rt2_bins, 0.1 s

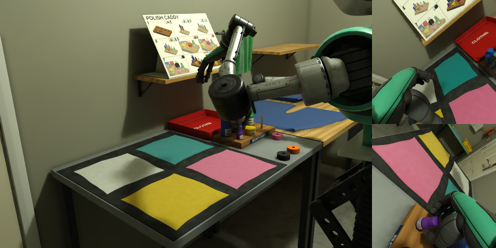R 578 -156 884, 18 0 -98, 2 100 0, 37, tips 15 20 125, 21 73 126, 4 73 126, -13 73 122, -28 75 110. L 522 85 1136, 0 0 -100, -100 0 0, 96, tips 15 12 123, 21 -106 124, 4 -106 125, -12 -107 122, -28 -104 102. Base. Camera -217 1057 1365, 65 -70 -30, -74 -67 -3

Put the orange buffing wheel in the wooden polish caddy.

0 127 127 129 128 128 128 156 128 128 128 128 128 128 128 128 128 128 128 128 128 128 128 128 128 128 128 128 128 0 128 128 128 128 128 128 128 128 128 128 128 128 128 128 128 128 128 128
